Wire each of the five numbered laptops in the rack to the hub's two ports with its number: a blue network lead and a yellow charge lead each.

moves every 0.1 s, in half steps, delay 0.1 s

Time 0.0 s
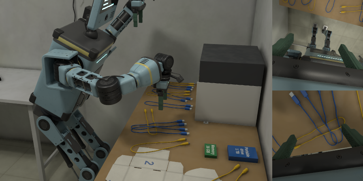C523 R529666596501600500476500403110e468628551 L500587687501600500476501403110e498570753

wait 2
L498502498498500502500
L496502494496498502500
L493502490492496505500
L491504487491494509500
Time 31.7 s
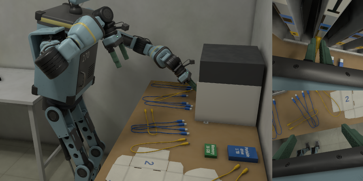C523 R483608580538592490476499403110e418592533 L584675663568571481476497403011e506632739

hold
hold
hold
L496500502e504494504
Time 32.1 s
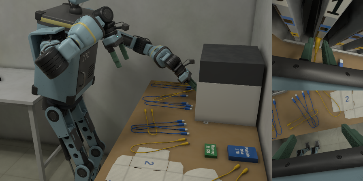C523 R483608580538592490476499403110e418592533 L585675663569570481476498403022e506632739

L480488505
L465474511
L461470521
L468476530
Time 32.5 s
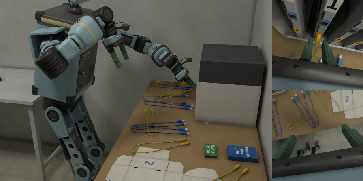C523 R483608580538592490476500403110e418592533 L579671666569570481475498403022e506630745

L483490545
L494502559502498500500
L499518574502488500500
L498530582500480498500e484508551
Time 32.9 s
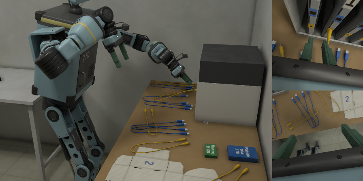C523 R483608580538592490476500403110e418592533 L576671678570570484479499402022e504631756

L496538579498472500500
L493540569500466500500
L490542561500464500500
L488542559500466500500
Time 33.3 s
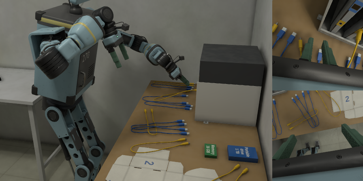C523 R483608580538592490476500403110e418592533 L575680693572570500502498400022e500635761

L492534551500472500500
L493524539500478500500
L495514520
hold
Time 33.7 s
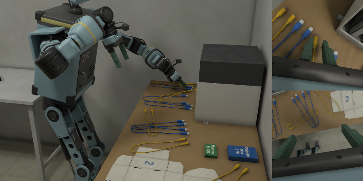C523 R483608580538592490476499403110e418592533 L573685702570570511518497402022e498638763

hold
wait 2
L512516501500498500500
L524532502500496500500
L522540502e502508478
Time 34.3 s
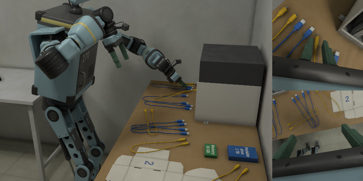C523 R483608580538592490476499403110e418592533 L576689702570570512519498402022e498640761

L514536499500498500500e503506482
L506522500
hold
hold
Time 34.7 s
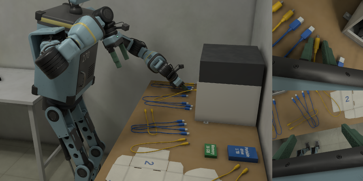C523 R483608580538592490476499403110e418592533 L577694702570570513520498402022e498641758

hold
L500500500500500500478
hold
hold
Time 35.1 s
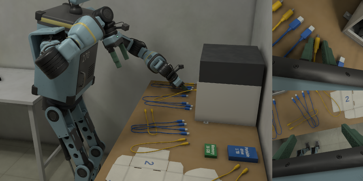C523 R483608580538592490476499403110e418592533 L577694702570570513520497402012e498640758

hold
L500496500
L498474500500506500500
L496448500500514500500
L497424492500518500500
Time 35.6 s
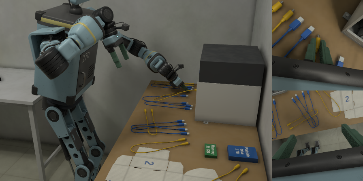C523 R483608580538592490476500403110e418592533 L577688702571570509515498401011e499638762

L499412482500522500500
L502404474500522500500e515454517
L502404468500522500500e519452511
L504406466500522500500e518454503
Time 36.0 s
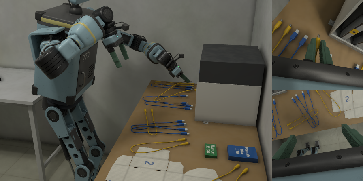C523 R483608580538592490476499403110e418592533 L577671698572570500502498400011e501629766

L502408466500522502500
L504402466500522500500
L503408464500522500500
L511414457500520500500
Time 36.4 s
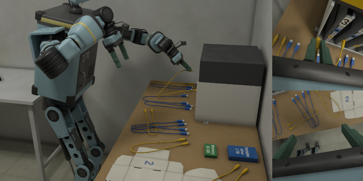C523 R483608580538592490476499403110e418592533 L577648689571570486483498401011e505621765

L521424450500516500500
L525446450e523466454
L523470456
L514488475500500500500
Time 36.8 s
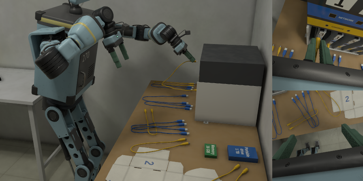C523 R483608580538592490476499403110e418592533 L581637681569570482476498403011e509614756

hold
L502498502
hold
hold
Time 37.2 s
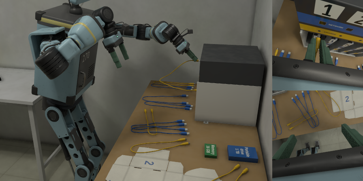C523 R483608580538592490476499403110e418592533 L582636679569570482476498403011e509614755

hold
L502500500500502500500
L506500500
L512500499
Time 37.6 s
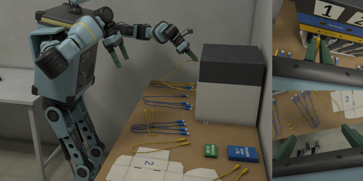C523 R483608580538592490476499403110e418592533 L583636678569570481475498403011e509614755

L514500497
L516500497
L516500497
L518500497
